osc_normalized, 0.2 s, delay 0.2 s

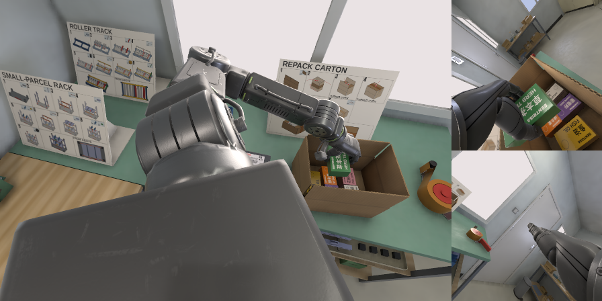R 505 -340 1100, 56 31 -77, 67 37 64, 25, tips 47 87 63, 22 121 82, 4 129 85, -15 122 82, -34 104 71. L 481 303 1016, 10 5 -99, -91 41 -7, 46, tips 13 -9 104, 17 -68 105, 3 -68 105, -11 -67 102, -23 -66 92. Base. Head 75 57. Camera 70 68 1576, 14 53 -83, 97 -26 0

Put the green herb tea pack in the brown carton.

[0.000, 0.000, 0.000, 0.000, 0.000, 0.000, 0.37, 0.000, 0.000, 0.000, 0.000, 0.000, 0.000, 0.000, 0.000, 0.000, 0.000, 0.000, 0.000, 0.000, 0.000, 0.000, -0.029, 0.007, -0.211, 0.013, 0.108, 0.006, 0.22, 0.000, 0.000, 0.000, 0.000, 0.000, 0.000, 0.000, 0.000, 0.000, 0.000, 0.000, 0.000, 0.000, 0.000, 0.000, 0.000, 0.000, 0.000, 0.000, 0.000]
